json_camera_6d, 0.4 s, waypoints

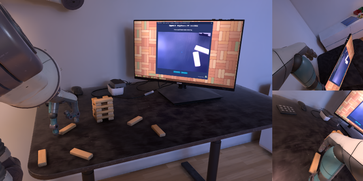R -271 132 853, 1 95 32, 46 -28 84, 60, tips 22 4 153, 21 114 155, 9 54 93. L 99 -542 1042, 1 95 32, -86 17 -47, 119, tips 21 14 152, 30 -130 154, 6 -130 154. Camera 424, -1 -95 -32
{"right": {"position": [-0.271, 0.132, 0.853], "rotation": [-0.890, -0.139, 0.434, 0.455, -0.283, 0.844], "gripper": 0.060, "thumb": [0.022, 0.004, 0.153], "index": [0.021, 0.114, 0.155], "middle": [0.009, 0.054, 0.093]}, "left": {"position": [0.099, -0.542, 1.042], "rotation": [0.503, 0.272, -0.820, -0.864, 0.167, -0.475], "gripper": 0.119, "thumb": [0.021, 0.014, 0.152], "index": [0.030, -0.130, 0.154], "middle": [0.006, -0.130, 0.154]}}

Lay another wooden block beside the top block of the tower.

{"right": {"position": [-0.271, 0.139, 0.855], "rotation": [-0.890, -0.139, 0.435, 0.457, -0.283, 0.843], "gripper": 0.050, "thumb": [0.022, 0.011, 0.153], "index": [0.021, 0.108, 0.155], "middle": [0.009, 0.055, 0.092]}, "left": {"position": [0.099, -0.541, 1.041], "rotation": [0.502, 0.274, -0.820, -0.864, 0.173, -0.472], "gripper": 0.119, "thumb": [0.021, 0.013, 0.152], "index": [0.030, -0.130, 0.154], "middle": [0.006, -0.130, 0.154]}}
